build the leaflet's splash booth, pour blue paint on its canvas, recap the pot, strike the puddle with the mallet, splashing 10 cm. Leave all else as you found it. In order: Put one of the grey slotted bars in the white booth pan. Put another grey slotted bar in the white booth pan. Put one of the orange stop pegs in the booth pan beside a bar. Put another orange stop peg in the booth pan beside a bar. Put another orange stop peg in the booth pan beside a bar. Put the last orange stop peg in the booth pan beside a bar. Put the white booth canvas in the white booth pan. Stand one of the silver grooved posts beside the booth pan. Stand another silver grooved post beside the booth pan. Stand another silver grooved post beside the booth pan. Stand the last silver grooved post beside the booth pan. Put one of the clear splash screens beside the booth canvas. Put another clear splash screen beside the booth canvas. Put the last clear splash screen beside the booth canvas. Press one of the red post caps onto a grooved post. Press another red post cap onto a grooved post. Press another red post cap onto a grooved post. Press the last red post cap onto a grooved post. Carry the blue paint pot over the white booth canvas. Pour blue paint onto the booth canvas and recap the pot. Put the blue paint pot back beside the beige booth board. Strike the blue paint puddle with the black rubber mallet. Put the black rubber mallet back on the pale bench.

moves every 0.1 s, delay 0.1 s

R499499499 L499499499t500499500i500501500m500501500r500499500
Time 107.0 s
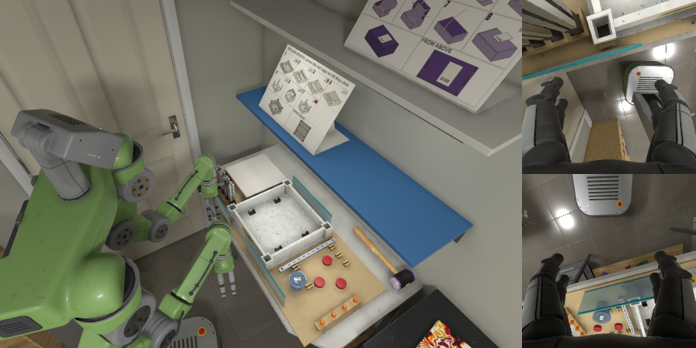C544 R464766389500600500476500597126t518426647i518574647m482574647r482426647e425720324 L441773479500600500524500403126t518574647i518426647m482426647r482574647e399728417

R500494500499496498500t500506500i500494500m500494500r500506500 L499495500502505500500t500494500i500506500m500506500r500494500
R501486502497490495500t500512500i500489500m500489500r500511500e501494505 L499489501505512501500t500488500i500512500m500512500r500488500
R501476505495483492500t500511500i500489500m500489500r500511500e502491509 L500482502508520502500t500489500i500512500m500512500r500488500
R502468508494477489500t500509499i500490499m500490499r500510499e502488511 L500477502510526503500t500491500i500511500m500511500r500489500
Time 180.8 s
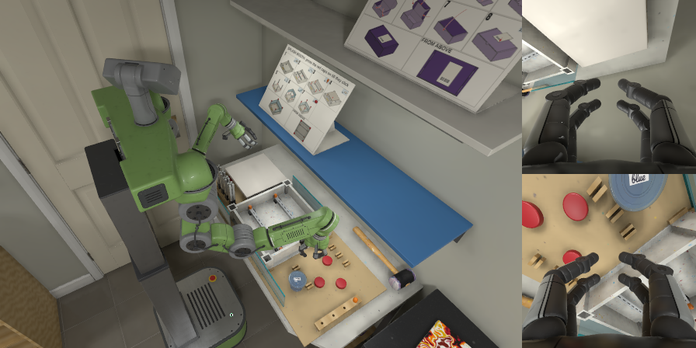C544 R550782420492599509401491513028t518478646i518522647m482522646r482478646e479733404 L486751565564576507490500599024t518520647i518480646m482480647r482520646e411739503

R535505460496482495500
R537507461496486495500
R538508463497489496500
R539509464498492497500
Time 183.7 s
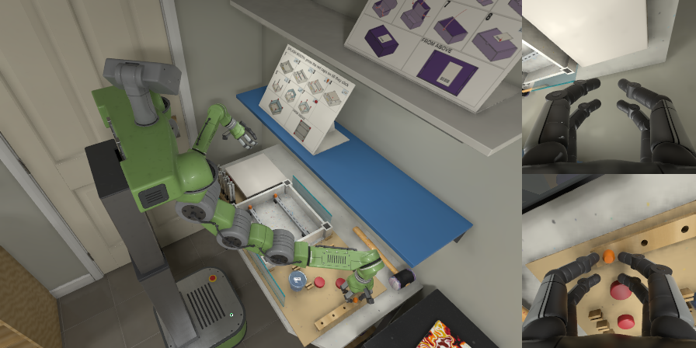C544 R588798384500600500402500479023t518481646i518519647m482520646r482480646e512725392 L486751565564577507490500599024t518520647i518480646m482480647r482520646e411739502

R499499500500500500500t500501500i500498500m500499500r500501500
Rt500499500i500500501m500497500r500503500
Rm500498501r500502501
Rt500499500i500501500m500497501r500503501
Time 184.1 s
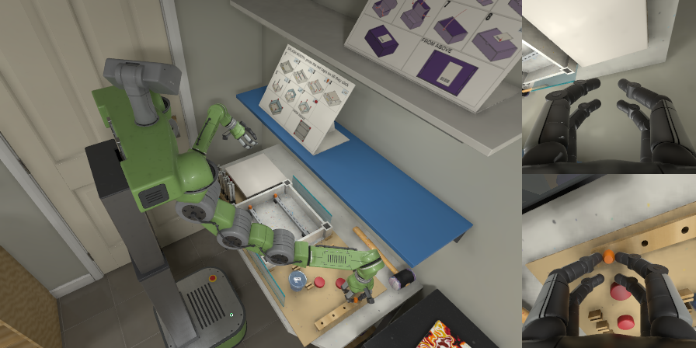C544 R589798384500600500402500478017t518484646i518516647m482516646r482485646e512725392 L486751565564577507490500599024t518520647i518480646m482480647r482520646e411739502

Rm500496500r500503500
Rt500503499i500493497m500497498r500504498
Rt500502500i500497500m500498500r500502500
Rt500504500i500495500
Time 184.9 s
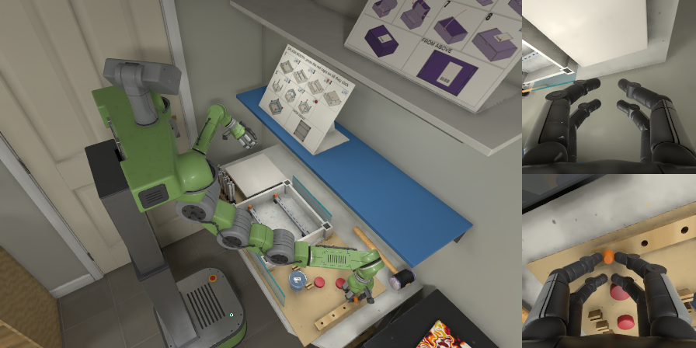C544 R588798384500600500402500478014t518484646i518514646m482509645r482491645e512725392 L486751565564577507490500599024t518520647i518480646m482480647r482520646e411739502

Rt500508497i500489496m500494497r500507497
hold
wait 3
R498498500
hold
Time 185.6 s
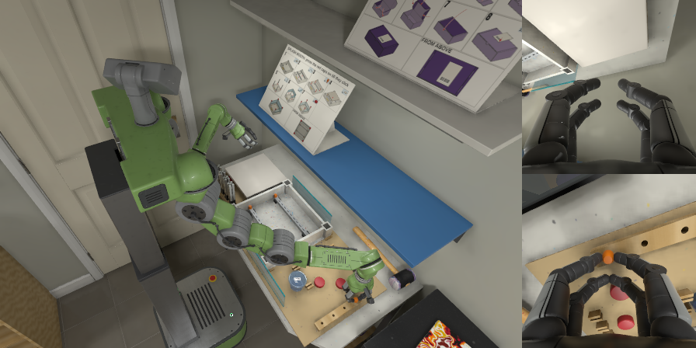C544 R588798384500600500402500478013t518484646i518514646m482506644r482494644e512725392 L486751565564577507490500599024t518520647i518480646m482480647r482520646e411739502

hold
hold
R498486501
R494474505501498499500
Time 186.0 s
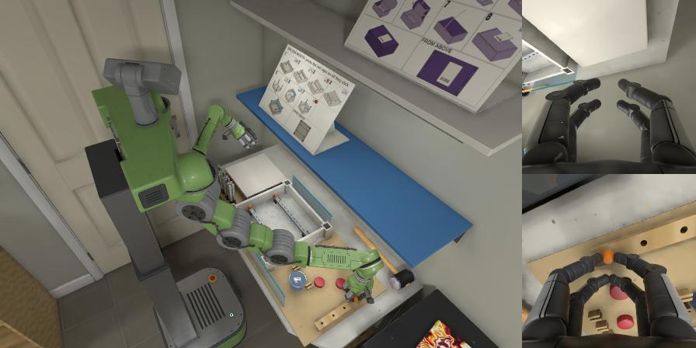C544 R588797384499600500402499478013t518484646i518514646m482506644r482494644e512725392 L486751565564577507490500599024t518520647i518480646m482480647r482520646e411739502

R480472516502495499500
R465477527503492499500
R458481533504492499500
R457483534503494500500e464518512
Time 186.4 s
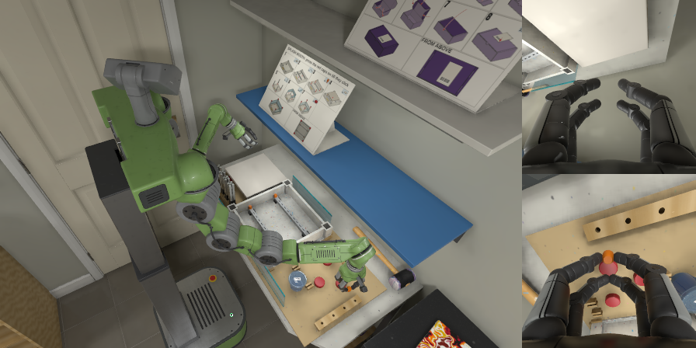C544 R579786392502600503404503471013t518484646i518514646m482506644r482494644e503731395 L486751565564577507490500599024t518520647i518480646m482480647r482520646e411739502

R458485535502494501500e467514512
R459486536502494501500
R459486537501495501500
R459486538500495501500
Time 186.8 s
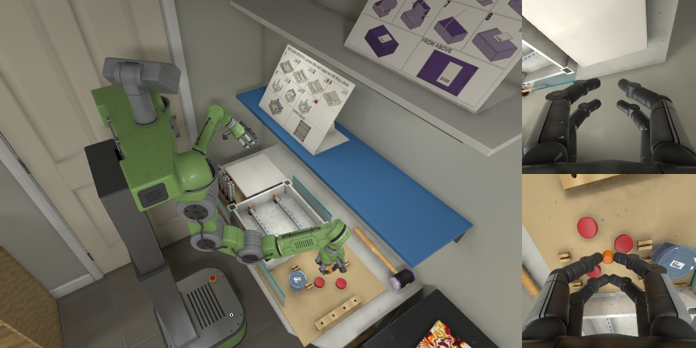C544 R561780407503600505407505463013t518484646i518514646m482506644r482494644e487737400 L486751565564577507490500599024t518520647i518480646m482480647r482520646e411739502

R461486540500495502500
R463488541499495502500
R466491544498496502500
R470496547498496502500
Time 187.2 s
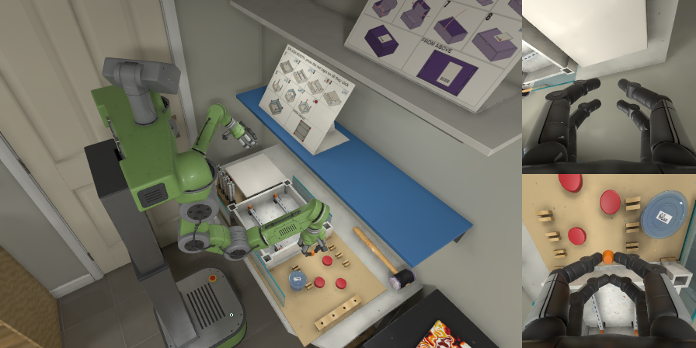C544 R545774424503600503410504456013t518484646i518514646m482506644r482494644e474737404 L486751565564577507490500599024t518520647i518480646m482480647r482520646e411739502

R477507549499496502500e493490511 Le500501500
R485517548499496502500e501496513
R494522543499496502500e507501515
R504523536e514505516 Le501501501
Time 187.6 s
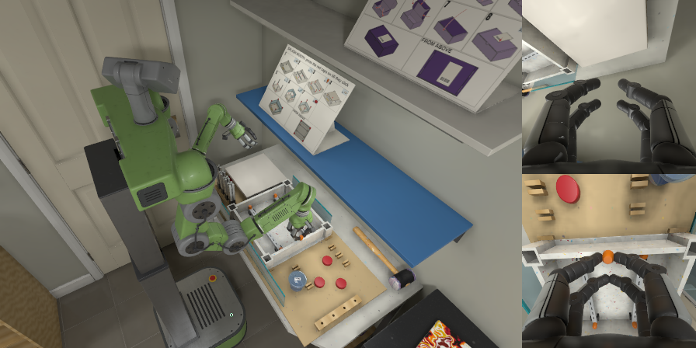C544 R537779444500600500413500451013t518484646i518514646m482506644r482494644e470734409 L486751565564577507490500599024t518520647i518480646m482480647r482520646e411739503

R515519526
R522516519501499500500
R524513515
R522511512
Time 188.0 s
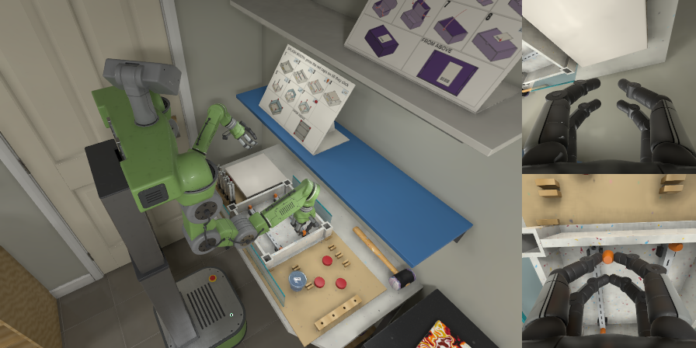C544 R544787455499600499414499449013t518484646i518514646m482506644r482494644e478735415 L486751565564577507490500599024t518520647i518480646m482480647r482520646e411739503

R513506507
hold
hold
hold
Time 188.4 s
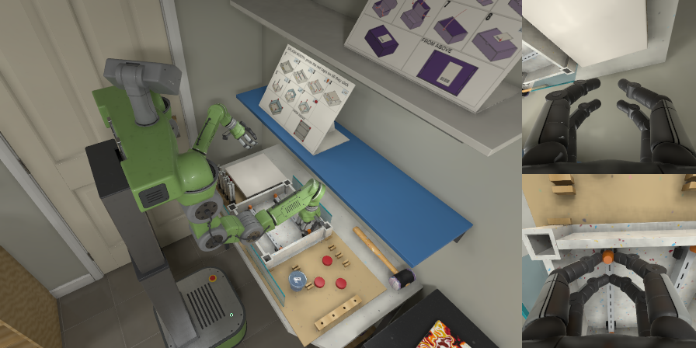C544 R549789458499600500414499449013t518484646i518514646m482506644r482494644e484735419 L486751565564577507490500599024t518520647i518480646m482480647r482520646e411739503

hold
R500500499
R501500499
R501500499
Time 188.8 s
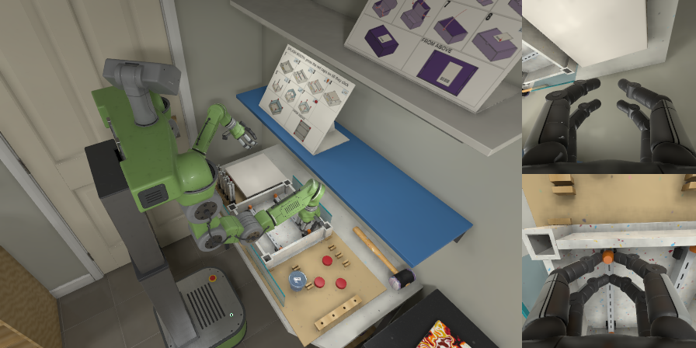C544 R549789458499600500414499449013t518484646i518514646m482506644r482494644e483735418 L486751565564576507490500599024t518520647i518480646m482480647r482520646e411739503

hold
hold
R498503498
R498506497
R499508497
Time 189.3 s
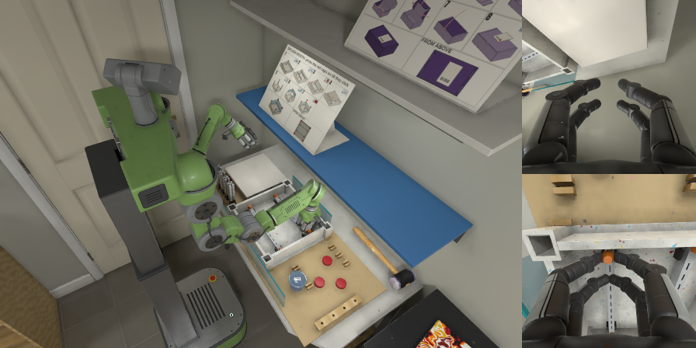C544 R549790458499600500414500449013t518484646i518514646m482506644r482494644e483735418 L486751565564576507490500599024t518520647i518480646m482480647r482520646e411739503

R499508498
R499508499
R499507499
R499504499
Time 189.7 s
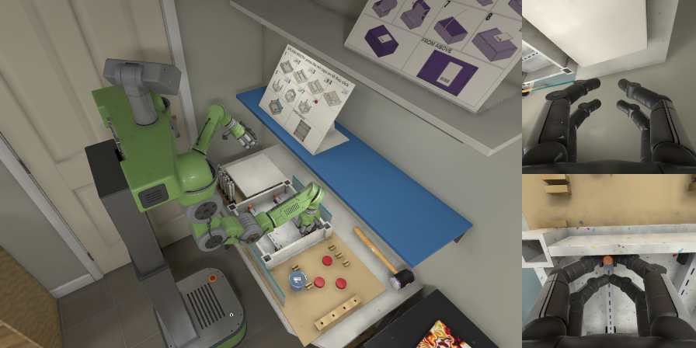C544 R549793457499600500414499449013t518484646i518514646m482506644r482494644e483736418 L486751565564577507490500599024t518520647i518480646m482480647r482520646e411739503

hold
hold
Rt500504499i500495499m500497499r500503499
Rt500501500i500499500m500499500r500501500
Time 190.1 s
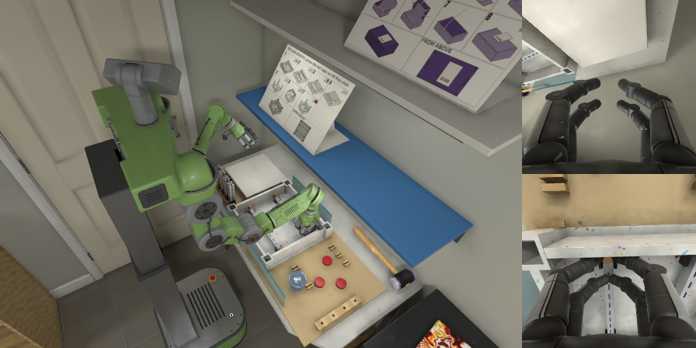C544 R549794457499600500414500449013t518484646i518514646m482506644r482494644e483737418 L486751565564576507490500599024t518520647i518480646m482480647r482520646e411739503

Rt500499500i500501500m500501500r500499500
Rt500498500i500501500m500502500r500498500
Rt500498500i500502500m500502500r500498500
R500500499t500497500i500503500m500503500r500497500
Rt500495500i500505500m500510501r500490501
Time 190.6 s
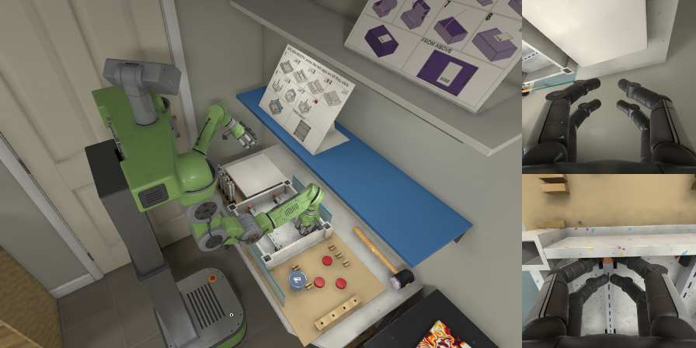C544 R549795457499600500414500449018t518482646i518516647m482509645r482492645e483737418 L486751565564576507490500599024t518520647i518480646m482480647r482520646e411739503

Rt500497500m500510501r500489501
Rt500499500m500509501
Rm500505501r500495501
R499492499m500503501r500497501 L499502500498497501500t500506500i500494501m500494500r500505501
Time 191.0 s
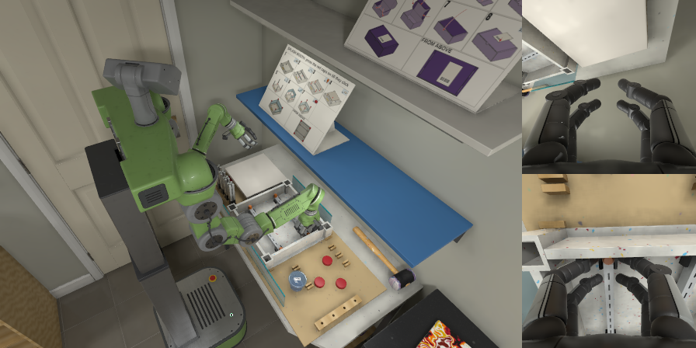C544 R549795457499600500414500449026t518478646i518520647m482519646r482481646e483737418 L486751565564576507490500599024t518520647i518480646m482480647r482520646e411739503

R499481499 L497507501495492502500t500511500i500489501m500489500r500511501
R494478502500506500500t500495500i500506500m500507500r500493500 L495512502492486504500t500516499i500484500m500484499r500516500
R484485505500516501500t500489500i500512500m500512500r500488500 L493518503488480507500t500513500i500487500m500487500r500514500
R472496508500524502500t500484500i500516500m500517500r500484500 L492522505485475508500
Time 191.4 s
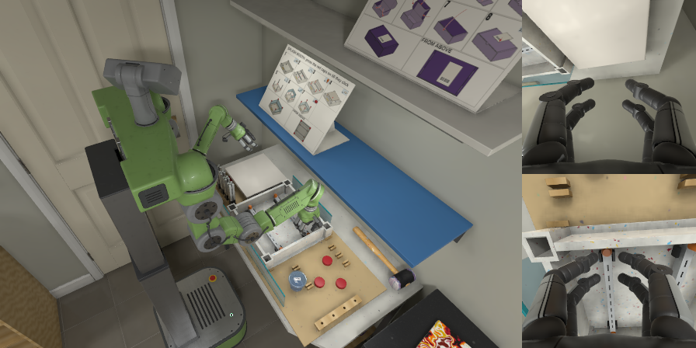C544 R547788458500600500411500455031t518476647i518523647m482523646r482477646e482735418 L485755566559580509475508596049t518533646i518468647m482468647r482532647e411739502

R461504512500529503500i500513500r500487500 L490523506484473509500i500496500m500496500
R456509515499531504500 L489523506484473509500
R455510516499532505500m500503500 L488523507484473509500
R456509516499533505500 L487523508484472509500
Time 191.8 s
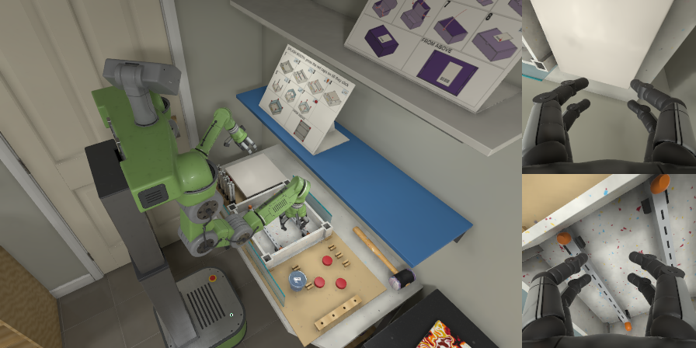C544 R531790463496600500400496496059t518462646i518537647m482537646r482463646e474735416 L480766569545589509438524575059t518538647i518462647m482462647r482538647e413738503

R460506515499533506500 L487522508484472509500
R465502515499532507500 L488520508484472509500
R469499516499531507500 L489519509484472509500
R473495516499532508500 L490518511484472508500
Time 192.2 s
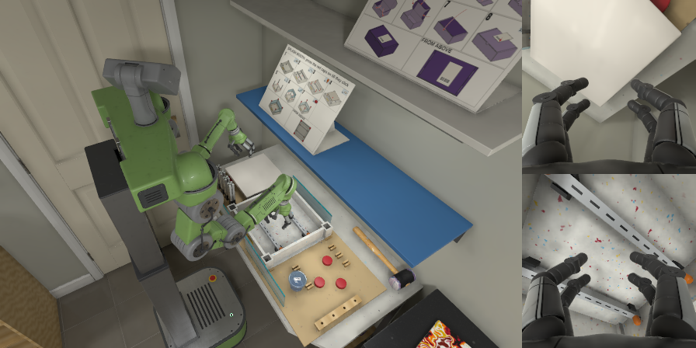C544 R514792470489599502410489543060t518462646i518538647m482538647r482462646e467734415 L475775573530595501411528536060t518538647i518462647m482462647r482538647e415735508

R477492516498532508500 L492517511484473508500
R481490515498532509500 L494515512483473508500
R484489516499531509500 L496512512483473508500
R485488517499531508500 L499507512484473507500
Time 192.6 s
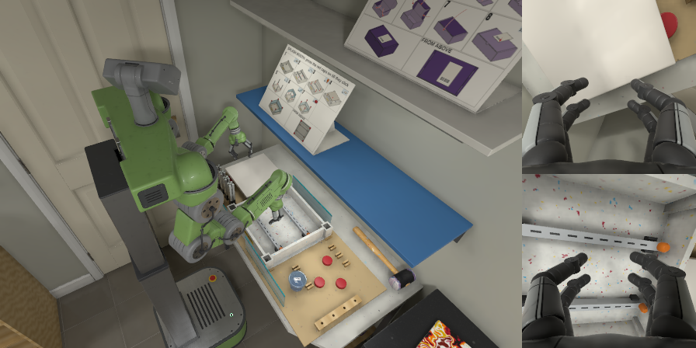C544 R505788478480598507442482579060t518462646i518538647m482538647r482462646e466729416 L472783578521597486402519491060t518538647i518462647m482462647r482538647e420729518

R486488518498532507500e501494504 L500502511484474507500
R487488519498532508500 L501498510486478507500
R488488520498531507500 L501497507490483505500
R489489521497532507500 L501497504494489503500
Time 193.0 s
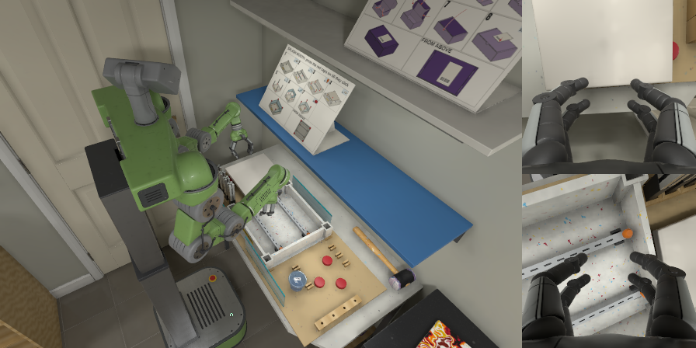C544 R499783487475596515486481597060t518462646i518538647m482538647r482462646e466726417 L472784582518594471411503455060t518538647i518462647m482462647r482538647e425720531

R490490522497532507500
R492491525498532506500
R495493527497532506500
R501495530497531506500
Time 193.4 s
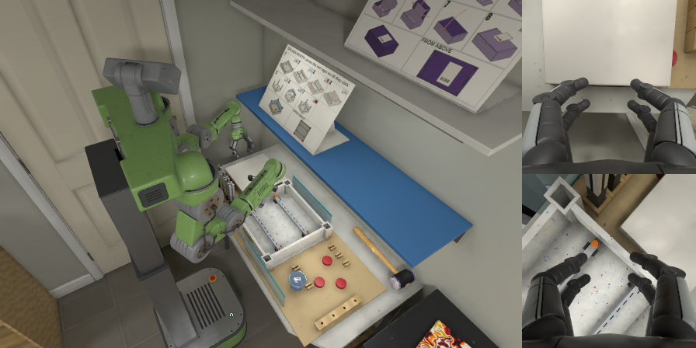C544 R495780498475594522534487593060t518462646i518538647m482538647r482462646e466723420 L472784583518593469414500449060t518538647i518462647m482462647r482538647e426717534

R508499534497531506500
R516504537497531505500
R523508537498529504500
R524509533499524503500
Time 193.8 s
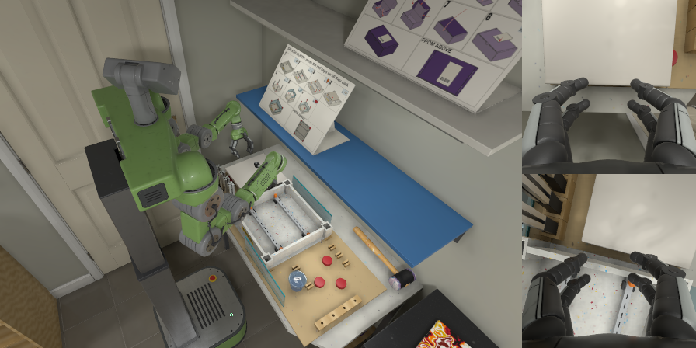C544 R500780513478594528573497569060t518462646i518538647m482538647r482462646e470720429 L472784583518593469414500449060t518538647i518462647m482462647r482538647e426717534

R522509526499517502500
R516506516500511501500
R508502506
hold
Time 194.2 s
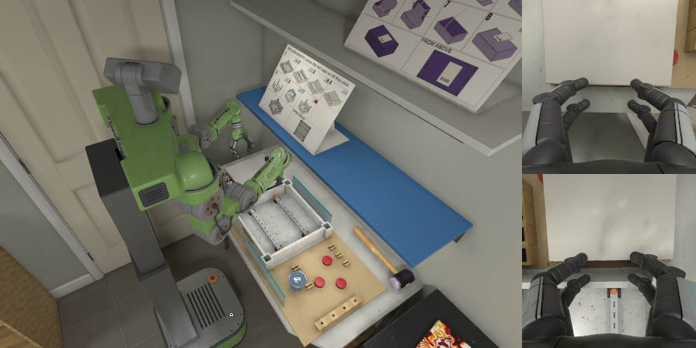C544 R508784524481593530586501551060t518462646i518538647m482538647r482462646e477717440 L472784583518593469414500449060t518538647i518462647m482462647r482538647e426718534

R500499498
R500499498500500499500
hold
hold
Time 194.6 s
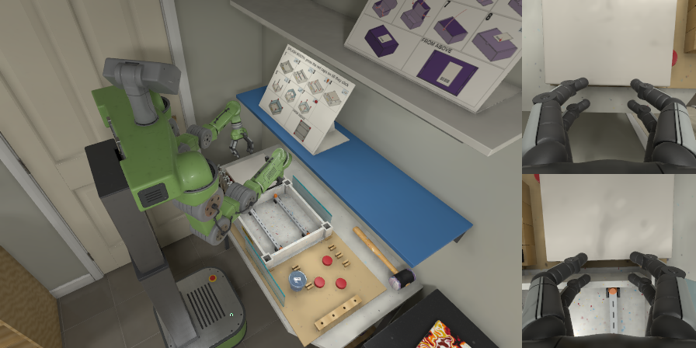C544 R508784523482594531586500550060t518462646i518538647m482538647r482462646e477717440 L472784583518593469414500449060t518538647i518462647m482462647r482538647e426717534

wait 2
L500499498
hold
L500499499
hold
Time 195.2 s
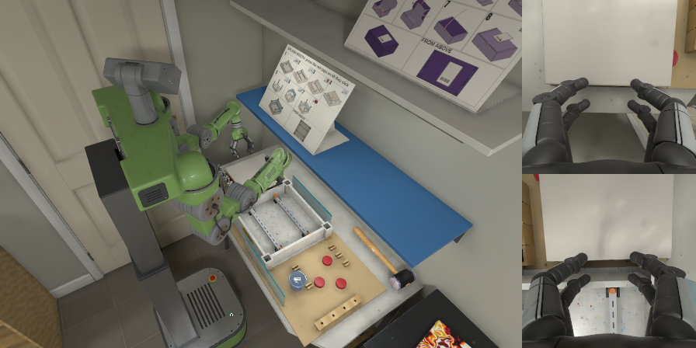C544 R508784524482594531586500550060t518462646i518538647m482538647r482462646e477717440 L472784583518593469414500449060t518538647i518462647m482462647r482538647e426718534

hold
R498507501 L502506496
R496514504501500501500 L504513494
R496517505 L504517493
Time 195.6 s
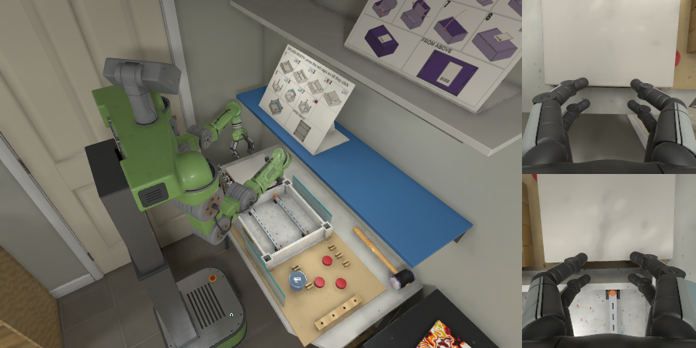C544 R508786524482593531586500550060t518462646i518538647m482538647r482462646e477717440 L473786583518593469414500449060t518538647i518462647m482462647r482538647e426718534

R497516504 L503516493
R496515504 L503514492
R496511504 L502511492
R496506504 L503505493
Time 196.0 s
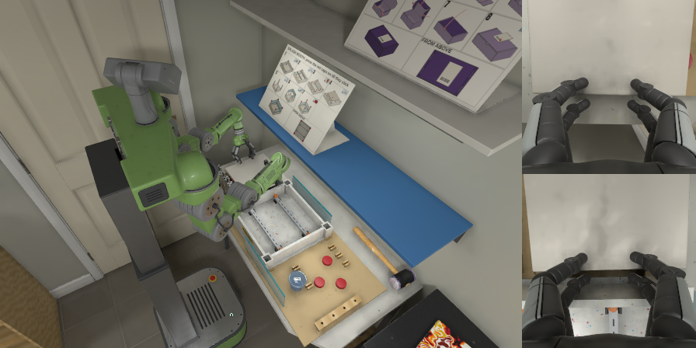C544 R506793527481593531586501551060t518462646i518538647m482538647r482462646e478719442 L475793580518593469414500449060t518538647i518462647m482462647r482538647e427721533

R496501504e501499504 L503501493e501506497
L502500494
R497501502500500500500
hold
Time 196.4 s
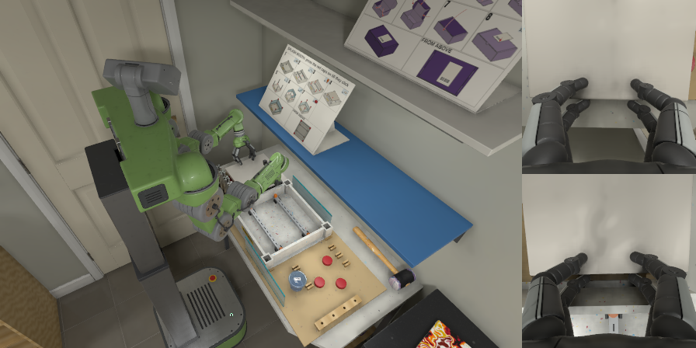C544 R506794528482593531586500551060t518462646i518538646m482538646r482462646e478719444 L475794579518594470414500449060t518538647i518462646m482462647r482538647e427723531

hold
R496493500 L500493495
R493485499 L498485493
R487477496r500500501 L491478490
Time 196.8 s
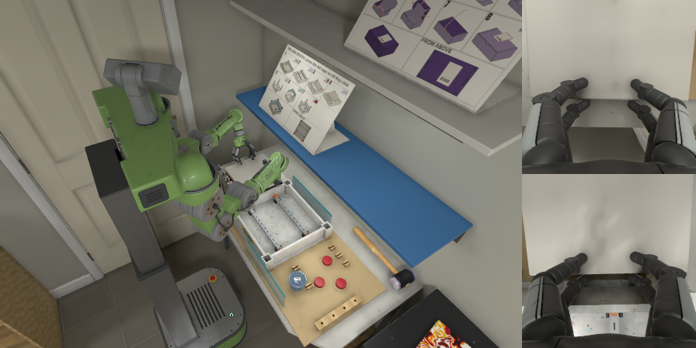C544 R505793528482594530586500551060t518462646i518538646m482538647r482462646e477719443 L475792579518594470414500449060t518538647i518462647m482462647r482538647e426723531

R482473491e488501487 L485475485
R482473486e493503493 L485475480e489498484
R487476481 L491478475
R500485472 L504488467r500500499
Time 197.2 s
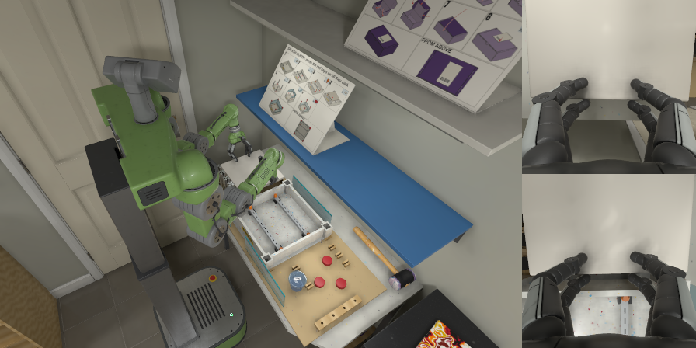C544 R500783523482594530586500551060t518462646i518538647m482538646r482462647e473719438 L469782574518594471414501449060t518538647i518462647m482462647r482538647e422722525

R514493466 L518495460
R521497463 L524499457
R522497463 L525499456
R520497462 L524499456
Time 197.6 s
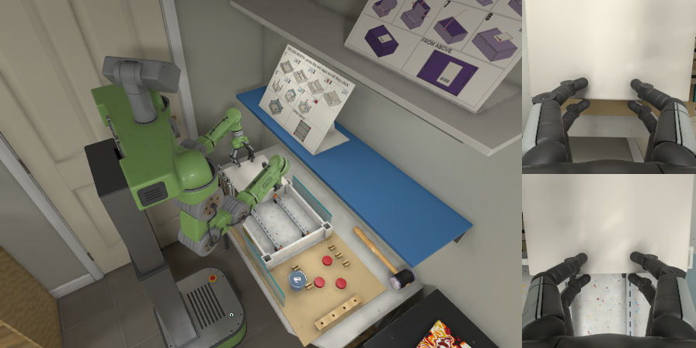C544 R506781507482594530586500551060t518462646i518538647m482538647r482462647e471721427 L476780559518594471414500449060t518538647i518462647m482462647r482538646e421723515

R519497462 L523499456r500499501
R520497462 L523499456
R521497462 L524498456
R521498463r500499499 L524499457
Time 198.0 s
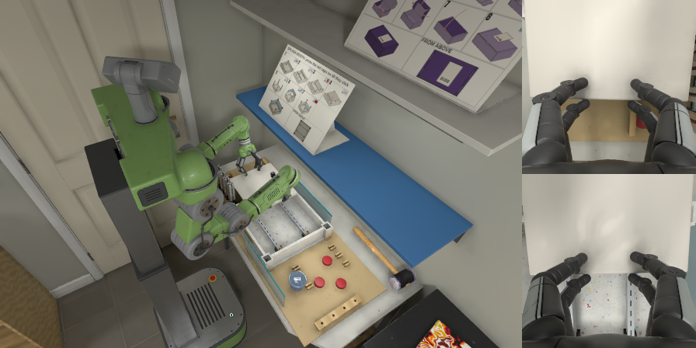C544 R515780490482593530586500551060t518462646i518538647m482538646r482462647e471721419 L485780542517594471414500449060t518538647i518462647m482462647r482538646e420724505

R521498463 L524499457e502505486
R520498462 L524498456
R519498462m500501501 L523498456
R516498464 L519498458
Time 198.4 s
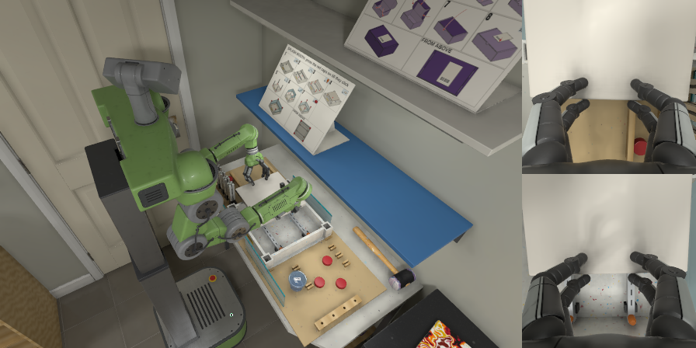C544 R525780473482593531586500551060t518462646i518538647m482538646r482462646e471722413 L494780525517594471414500449060t518538647i518462647m482462647r482538647e421726499

R512499466 L516499460
R508500468r500500501 L512499462
R506499469 L510499463
R505499471 L509499465
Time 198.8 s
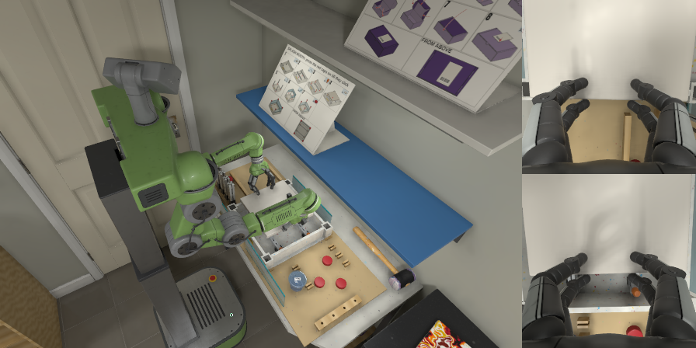C544 R531780458482593531586500551060t518462646i518538647m482538647r482462646e471721408 L500780509517594471414500449060t518538647i518462647m482462647r482538647e420726494

R504500475e500504494 L508498469
R502500485 L505498479r500501500
hold
Rm500500499r500499500
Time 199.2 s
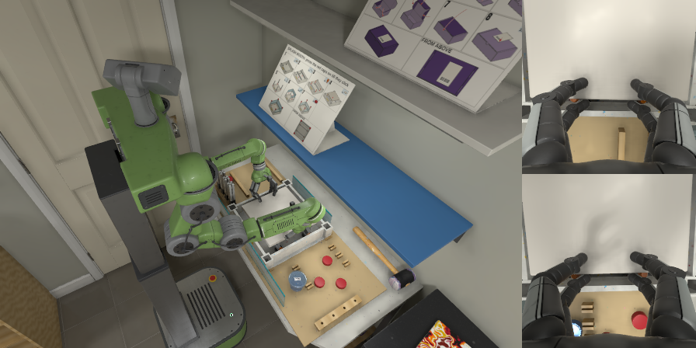C544 R533781448482593531586500551060t518462646i518538647m482538647r482462647e471723405 L502780500517594471414500449060t518538647i518462647m482462647r482538647e419727491

hold
R497500503 L502499497
R498505503 L503505497
R499511503 L504511498
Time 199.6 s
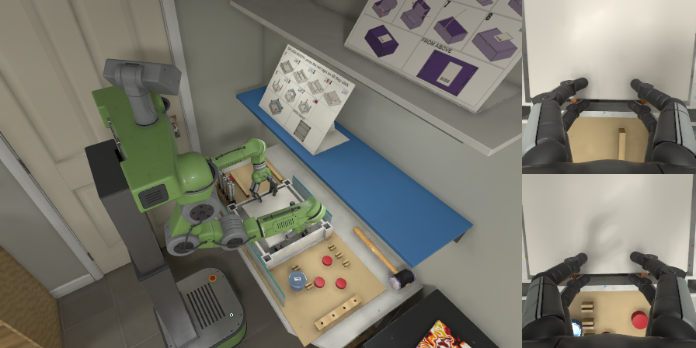C544 R533781449482594530586501551060t518462646i518538647m482538646r482462646e471722406 L502781500517594470414500449060t518538647i518462647m482462646r482538647e419727491

R499516503 L503516498
R499518503 L502517498
R498515503 L502514497
R497510503 L501510497499500499500
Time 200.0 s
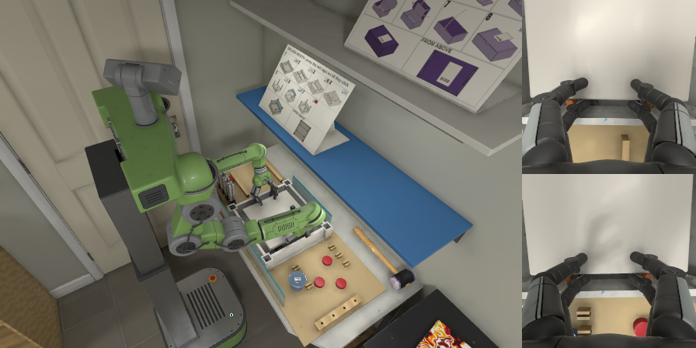C544 R533788449481593530586501551060t518462646i518538647m482538646r482462646e472725406 L503788500517594470414500449060t518538647i518462647m482462646r482539647e420729491

R497507503 L501507497
R497507503m500501501 L501506497r500499500
R498504502 L501502498
R499501501 L500500499
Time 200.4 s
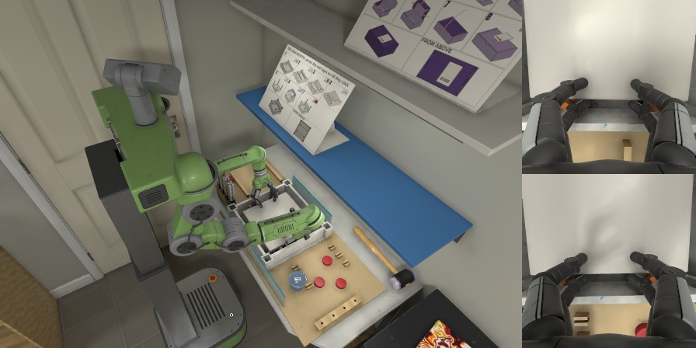C544 R533791449482594530586500551060t518462646i518538647m482538646r482462646e472727406 L503791500517594470414500449060t518538647i518462647m482462646r482539647e420730491

R499501500 L500500500
R500500499r500500501 L499500501m500499500
R500500499
Rr500501500
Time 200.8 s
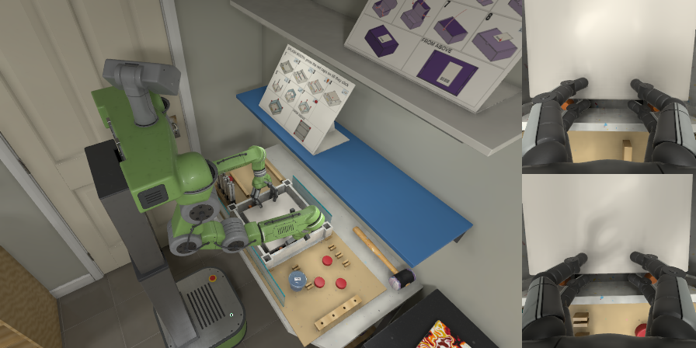C544 R534792449482593531586500551060t518462646i518538647m482538647r482461647e472727406 L503792501518593469414500449060t518538647i518462647m482462646r482538647e420731492

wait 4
L499500501
Rm500500499
hold
Ri500499500
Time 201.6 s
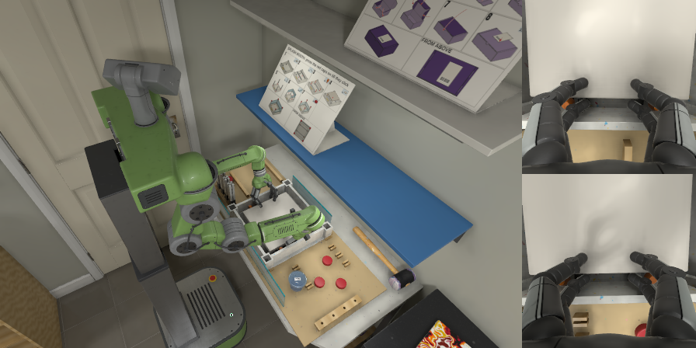C544 R534792449482593531586500551060t518462646i518538647m482538646r482462647e472727406 L503792501518593469414500449060t518538647i518462647m482462646r482538647e420731492

hold
R500498499r500500499 L499498500
R501488495 L497489504
R504477491500501500500t500503500i500497500m500497501r500503500 L495478507500501500500
R509472487501504500500t500508500i500495500m500492500r500505500 L493473509501504499500
R515472484502508499500t500505500i500495500m500490500 L492476511503508499500
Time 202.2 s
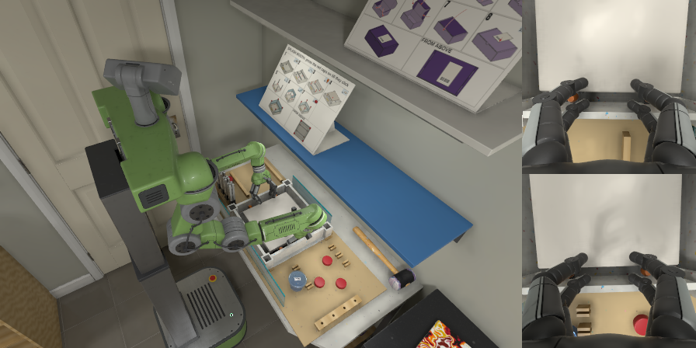C544 R535786446482593532587500550057t518463647i518537647m482537647r482463646e472725405 L502786503518593469413500450060t518538647i518462647m482462646r482538647e419729492

R526480479504517499500t500505500i500495500m500495500r500505500 L491483516506517497500
R535489474506526499500t500504500i500495500m500496500r500505500 L490491522508525496500
R537493471506530498500t500504500i500495500 L486497532509529495500
R535492469506532498500t500504499i500494499m500493499r500506499 L481498539510530494500
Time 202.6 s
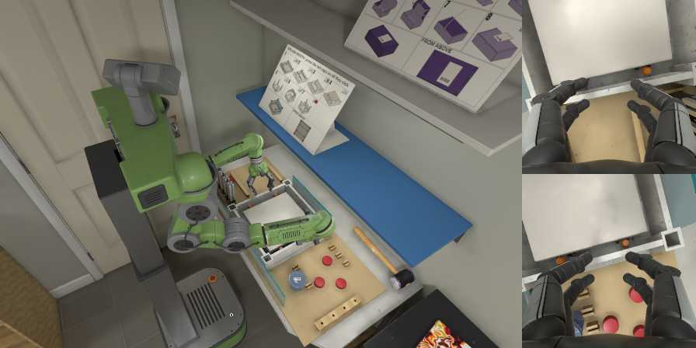C544 R547778437494591541597496523044t518470647i518531647m482529646r482469646e474722402 L498780511515595473403509477060t518538647i518462647m482462646r482538647e419727493

R532490467507532498500t500514496i500479494m500479494r500520495 L477497543510530494500
R530489466507532497500t500503499i500496499m500496499r500503499 L473497545510530494500
R529489465507532497500t500497501i500504501m500506501r500496501 L472495545510529494500
R529490464507532497500m500512503 L471495544511528495500
